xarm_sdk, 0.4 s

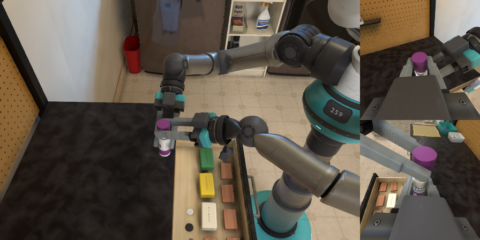R 450 -279 328, 69 53 -49, 61 -79 1, 31. L 448 -283 388, 41 -85 -34, -90 -44 0, 32. Camera 746 91 949, -46 -48 -74, -72 69 0
right.set_servo_cartesian([450.3, -279.2, 328.2, 179.0, -60.7, 38.8])
right.set_gripper_position(324)
left.set_servo_cartesian([447.6, -282.9, 388.1, -179.7, -70.3, -64.4])
left.set_gripper_position(337)

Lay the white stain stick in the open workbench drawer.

right.set_servo_cartesian([450.4, -279.4, 328.4, 179.0, -60.7, 38.7])
right.set_gripper_position(0)
left.set_servo_cartesian([446.9, -282.2, 385.0, -180.5, -69.7, -63.6])
left.set_gripper_position(1)
